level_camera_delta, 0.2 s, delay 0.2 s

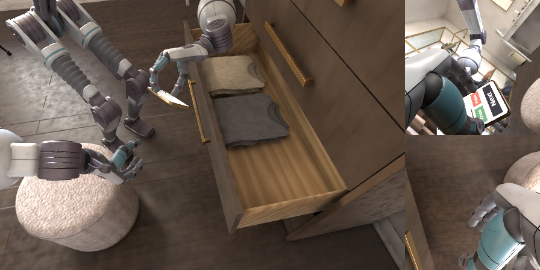R -214 642 374, 46 37 80, -12 93 -36, 56, tips 21 19 153, 30 96 155, 6 96 154. L -122 519 544, -38 69 -62, 70 65 29, 53, tips 19 -21 153, 30 -92 154, 6 -96 155. Camera 1231, -1 82 57, 100 1 0

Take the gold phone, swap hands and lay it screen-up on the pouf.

R458489498493491498501t500500500i500500500m500500500 L432574490503515471485t505465491i499521495m500512497
